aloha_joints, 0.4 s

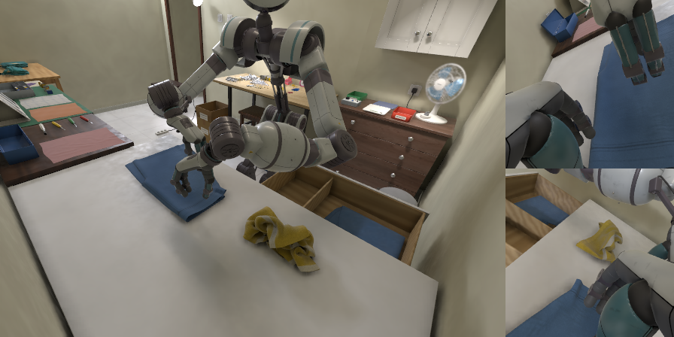R joints 74 18 -50 100 70 -84 -28, 640 117 276, -2 0 -100, 0 100 0, 45, tips 21 25 153, 30 90 155, 6 91 154. L joints 64 42 -28 93 77 -80 -40, 748 258 258, 1 0 -100, -41 91 0, 45, tips 21 -25 153, 30 -91 154, 6 -91 154. Torso joints 450. Base. Camera 1079 752 736, -65 -52 -55, -65 76 5
[1.122, 0.738, -0.495, 1.631, 1.342, -1.398, -0.692, 0.38, 0.021, -0.025, 0.153, 0.030, -0.091, 0.154, 0.006, -0.091, 0.154, 1.289, 0.310, -0.868, 1.750, 1.213, -1.460, -0.484, 0.38, 0.021, 0.025, 0.153, 0.030, 0.090, 0.155, 0.006, 0.091, 0.154, 0.450, 0.000, 0.000, 0.000]

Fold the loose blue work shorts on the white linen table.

[1.193, 0.676, -0.542, 1.479, 1.425, -1.484, -0.964, 0.38, 0.021, -0.026, 0.153, 0.030, -0.090, 0.154, 0.006, -0.090, 0.154, 1.298, 0.195, -0.926, 1.646, 1.137, -1.407, -0.479, 0.38, 0.021, 0.026, 0.153, 0.030, 0.090, 0.155, 0.006, 0.091, 0.154, 0.450, 0.000, 0.000, 0.000]
